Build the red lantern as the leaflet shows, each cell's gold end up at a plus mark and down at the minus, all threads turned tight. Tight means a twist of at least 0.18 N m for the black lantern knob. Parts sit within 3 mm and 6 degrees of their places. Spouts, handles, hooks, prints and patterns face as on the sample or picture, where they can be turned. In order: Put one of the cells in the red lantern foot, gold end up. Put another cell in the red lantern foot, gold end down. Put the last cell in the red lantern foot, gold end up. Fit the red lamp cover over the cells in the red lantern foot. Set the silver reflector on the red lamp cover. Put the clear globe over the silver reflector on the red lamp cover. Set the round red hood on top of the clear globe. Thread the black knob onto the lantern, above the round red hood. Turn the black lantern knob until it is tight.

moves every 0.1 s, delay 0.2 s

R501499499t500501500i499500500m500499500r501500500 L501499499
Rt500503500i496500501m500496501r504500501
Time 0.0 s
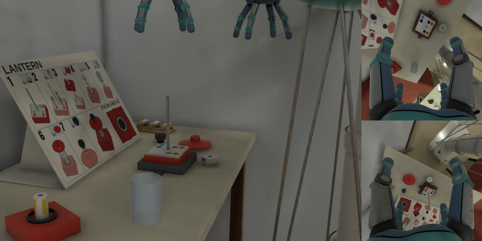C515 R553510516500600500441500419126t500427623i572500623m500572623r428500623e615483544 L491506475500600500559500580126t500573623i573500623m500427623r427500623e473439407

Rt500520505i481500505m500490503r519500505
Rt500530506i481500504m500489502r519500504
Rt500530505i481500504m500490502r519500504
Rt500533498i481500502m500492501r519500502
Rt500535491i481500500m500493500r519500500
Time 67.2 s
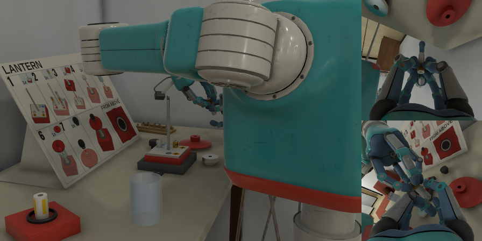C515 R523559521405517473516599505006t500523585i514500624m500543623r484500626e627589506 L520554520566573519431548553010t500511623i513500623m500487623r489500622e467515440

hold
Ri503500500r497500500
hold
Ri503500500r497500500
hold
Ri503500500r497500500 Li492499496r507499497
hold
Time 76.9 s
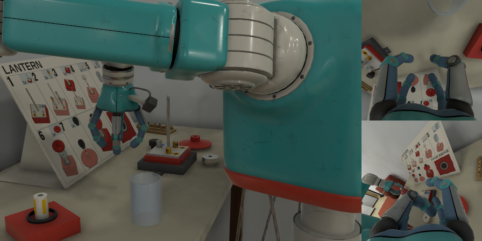C515 R523536537405517473516599505006t500523585i520500623m500543623r480500623e619580530 L466561440494599514513514402047t500530623i530500623m500470623r470500623e443499367

L465494455495480496500
L466494455495480497500
L466496456495481497500
L468499458495482497500
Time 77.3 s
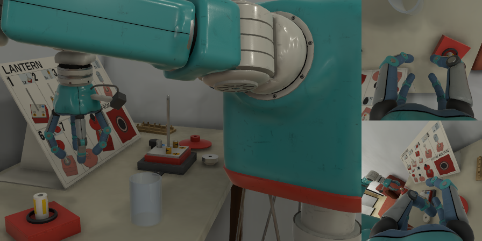C515 R523536537405517473516599505006t500523585i520500623m500543623r480500623e619580530 L452559421498600506541506409047t500530623i530500623m500470623r470500623e451495347

L479509471496487498500
L490517486498494500500
L497514496499498500500
hold
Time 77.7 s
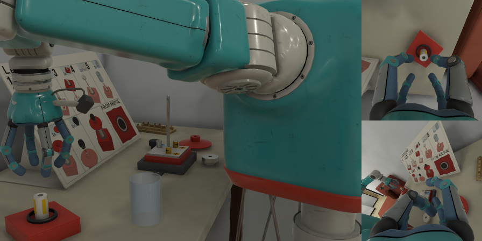C515 R523536537405517473516599505006t500523585i520500623m500543623r480500623e619580530 L442563408500600500558500418047t500530623i530500623m500470623r470500623e456494339

hold
hold
L500505500t500495500i496500500m500504500r505500500
L501512499
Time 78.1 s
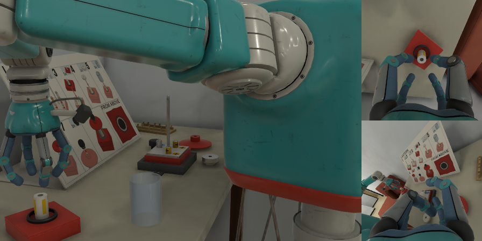C515 R523536537405517473516599505006t500523585i520500623m500543623r480500623e619580530 L442564408500600500558500419047t500530623i530500623m500470623r470500623e455495339

L501518499t500495500i496500500r505500500
L501518500t500495500i496500500m500504500r505500500e497503503
L501515500t500495500i496500500m500504500r505500500
L501510500t500495500i496500500m500504500r505500500
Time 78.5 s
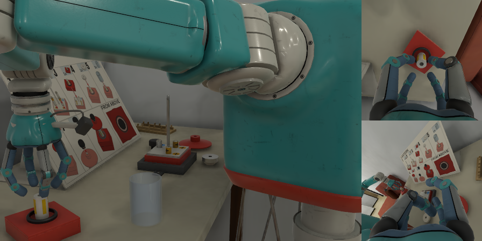C515 R523536537405517473516599505006t500523585i520500623m500543623r480500623e619580530 L442572408501600500558500419037t500524623i526500623m500474623r476500623e454497340

L501505499t500495500i496500500m500504500r505500500
Lt500495500i496500500m500504500r505500500
Lt500495500i496500500m500504500r506500500
Lt500495500i496500500m500504500r506500500
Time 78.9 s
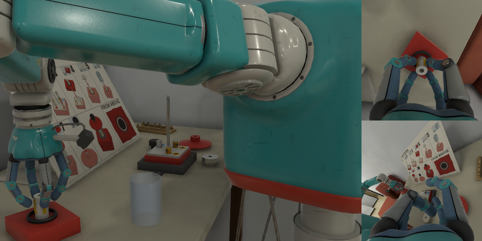C515 R523536537405517473516599505006t500523585i520500623m500543623r480500623e619580531 L442575408500600500558500419026t500518623i521500623m500478623r481500623e454498341

Lt500495500i496500500m500504500r506500499
Lt500495500i496500500m500504500r506500499
Lt500500499i498500500m500500501r501500499
Lt500495497i493500497m500507497r508500496
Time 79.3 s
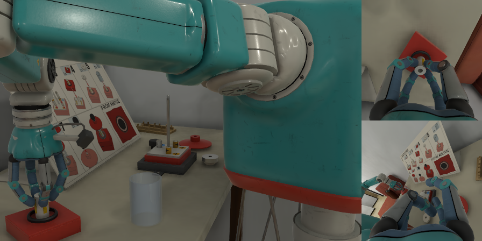C515 R523536537405517473516599505006t500523585i520500623m500543623r480500623e619580531 L442574408500600500558500419018t500513624i518500623m500482623r486500624e454498341

L500497500t500490494i486500492m500515492r515500491
L501487501t500486493i480500489m500520489r521500488
L503475504500499501500t500491496i487500494m500513494r514500493
L511467516500497500500
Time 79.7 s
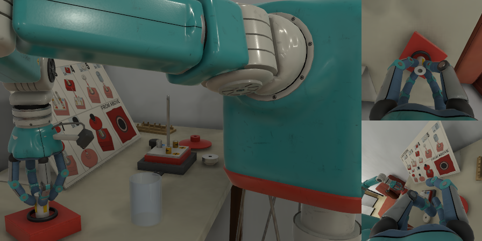C515 R523536537405517473516599505006t500523585i520500623m500543623r480500623e619580531 L442573408500600500558500419016t500512622i517500622m500483622r487500623e454497341

L518466529500494500500t500491495i486500493m500514493r514500493
L524469539500492500500t500490494i484500492m500516492r516500491
L526472543500491500500t500488493i482500490m500518490r518500489
L527474544500491500500i481500490
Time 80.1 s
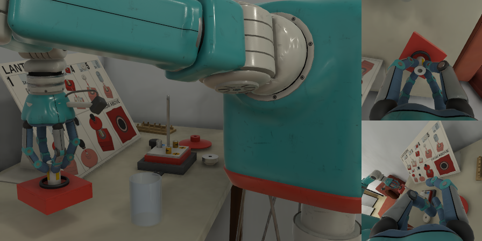C515 R523536537405517473516599505006t500523585i520500623m500543623r480500623e619580531 L449559419500600500565500424016t500512623i517500623m500483623r488500623e450495348

L527474543500492500500m500519490e486493547
L528474544500492500500e489491550
L528474543500491500500e493490550
L527474543501491500500e498489551
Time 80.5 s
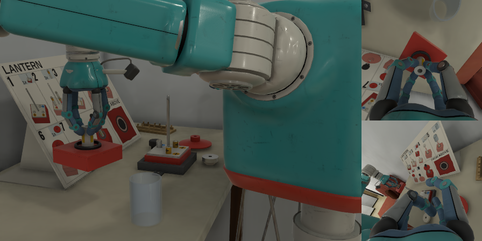C515 R523535537405517473516599505006t500523585i520500623m500543623r480500623e619580530 L460549438500600500574500432015t500512622i517500623m500483622r488500622e444493368

L527474543501491500500e502487551
L527474543500491500500e506486551
L528474543500491500500e510486551
L528475543500491500500e514486549
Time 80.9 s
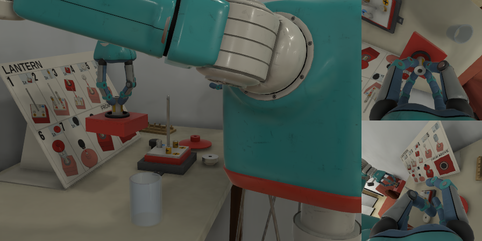C515 R523535537405517473516599505006t500523585i520500623m500543623r480500623e619580530 L472538457500600500582500443015t500512622i517500623m500483622r488500622e445487390

L526475541501492500500e517485545
L521480533501493500500
L516484524500495500500
L508491513
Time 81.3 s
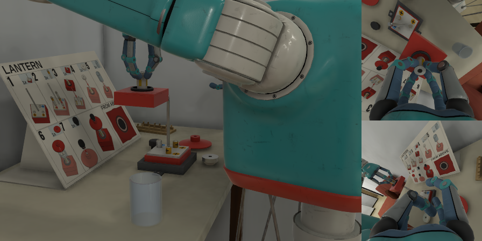C515 R523536537405517473516599505006t500523585i520500623m500543623r480500623e619580530 L482529473500600500588500452015t500512622i517500623m500483622r488500622e450483406

L503496504
L501499499501500500500
hold
hold
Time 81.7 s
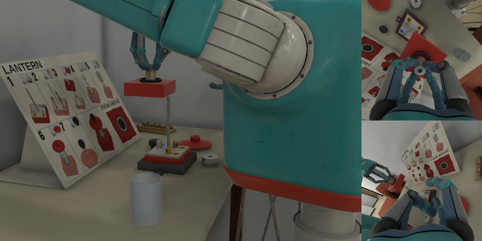C515 R523536537405517473516599505006t500523585i520500623m500543623r480500623e619580530 L485526477500600500589500455015t500512622i517500623m500483622r488500622e453480413

L505499507
L510500515500501500500
L514500522500502500500
L516501525500502500500i481499489m501519489r517499490
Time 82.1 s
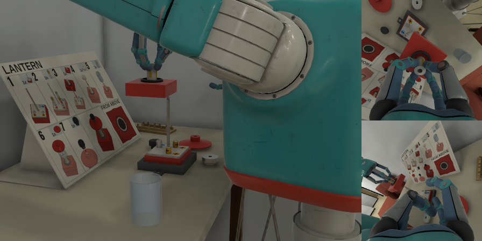C515 R523536537405517473516599505006t500523585i520500623m500543623r480500623e619580530 L487527480500600500589500454015t500512622i517500623m500483622r488500622e455481416

L517502525500502500500
L517504524
L511512515501501500500
L504519505
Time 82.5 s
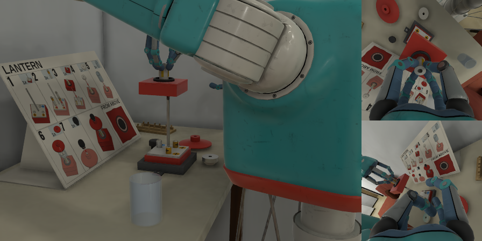C515 R523536537405517473516599505006t500523585i520500623m500543623r480500623e619580530 L492528490500600499588500452015t500512622i516500622m500483622r488500623e460481425

L500518499
L501512499m501518490
L501507500
L501505499
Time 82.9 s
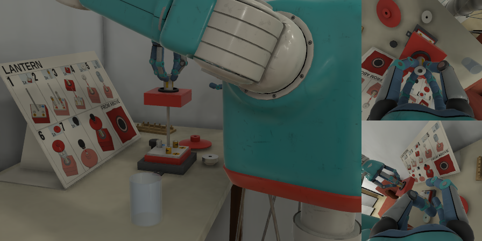C515 R523536537405517473516599505006t500523585i520500623m500543623r480500623e619580530 L494536493500600500588500452015t500512622i516500622m500483622r488500623e461486429

L500503499
L500503499
hold
hold
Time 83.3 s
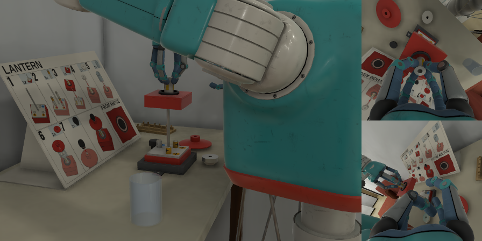C515 R523535537405517473516599505006t500523585i520500623m500543623r480500623e619580530 L494536493500600501588500452015t500512622i516500622m500483622r488500622e461486429

L500499499
L500496500500500500500
L500498499500501499500m501518490r517499491
L500500498i481499490m501518490r517499491
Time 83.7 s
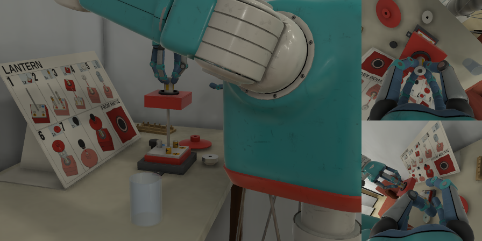C515 R523536537405517473516599505006t500523585i520500623m500543623r480500623e619580530 L494536493500600501588500452015t500512622i516500622m500483622r488500622e461486429

L500503498500501499500i481499490m501518490r517499491
L500504499i481499490m501518490r517499491
L500504499i481499490m501518490r517499491
L500504499i481499490m501518490r517499491
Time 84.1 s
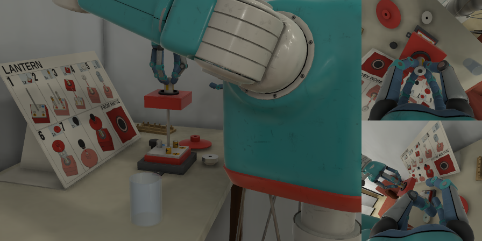C515 R523535537405517473516599505006t500523585i520500623m500543623r480500623e619580530 L494536493502600501587499450015t500512622i516500622m500484622r488500623e460487428

Li481499490m501518490r517499491
Li481499490m501518491r517499491
Li481499490m501518491r517499491
L500500499i481499490m501518491r517499491
L500497499500500500500m501518490r517499491
L501498500500501500500m501518490r517499491
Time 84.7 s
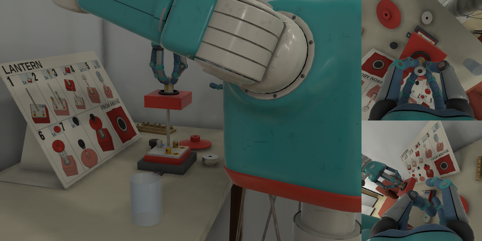C515 R523536537405517473516599505006t500523585i520500623m500543623r480500623e619580530 L494536493502600501587499450015t500512622i516500622m500483622r488500623e460486428

L501500500499501500500i481499490m502519490
L501503500i481499490m502519490
L501505500i481499490m502519490
Li481499490m502519490r517499491
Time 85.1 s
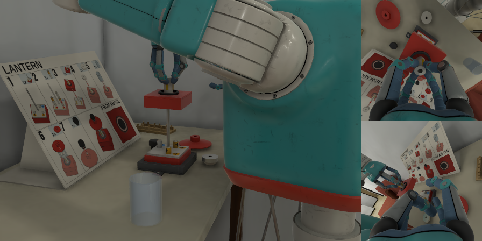C515 R523535537405517473516599505006t500523585i520500623m500543623r480500623e619580530 L494536493502600500586499450015t500512622i516500622m500483622r488500623e461487429

Li481499490m502519490r517499491
Li481499490m502518490r517499491
Li481499490m502518490r517499491
Li481499490m502518490r517499491
L500500499i481499489m502518490r517499490
L500497499i481499489m502518490r517499490
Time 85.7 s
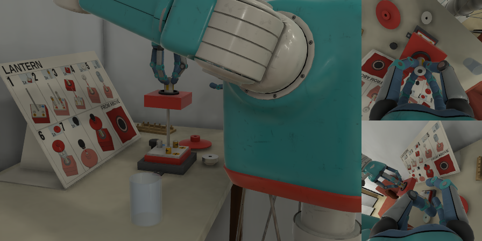C515 R523536537405517473516599505006t500523585i520500623m500543623r480500623e619580530 L494536493502600500586499450015t500512622i516500622m500483622r488500623e461487429

L499498499501500499500i481499489m502518490r517499490
L499500499i481499489m502518490r517499490
L499502498i481499489m502518490r517499490
L500504499i481499490m502518491r517499491e500500500
